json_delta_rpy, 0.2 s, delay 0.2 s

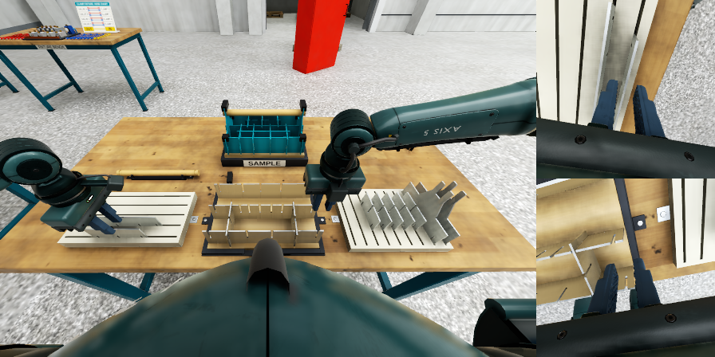R 364 -134 124, 0 1 -100, 0 -100 -1, 20. L 327 380 98, 0 0 -100, -100 0 0, 20. Base. Head 0 48. Camera 108 0 507, 67 0 -74, 0 -100 0

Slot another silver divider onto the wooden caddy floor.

{"right": {"position": {"x": 7.7, "y": -40.8, "z": -4.2}}}
